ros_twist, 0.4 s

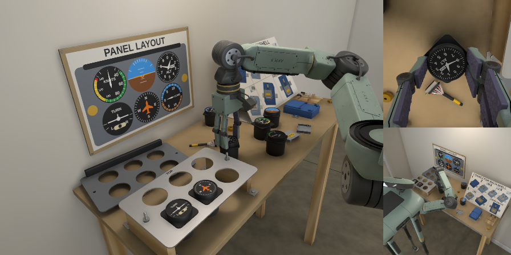R 598 -10 77, 0 0 -100, 9 100 0, 54. Base. Camera 198 537 459, 64 -63 -45, -72 -68 -7

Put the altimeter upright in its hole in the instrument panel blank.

twist: {linear: {x: -0.007, y: 0.057, z: 0.197}, angular: {x: 0.00, y: 0.00, z: -0.27}}
gripper: {position: 0.044}
cmd_vel: {linear: {x: 0.000, y: 0.000}, angular: {z: 0.000}}
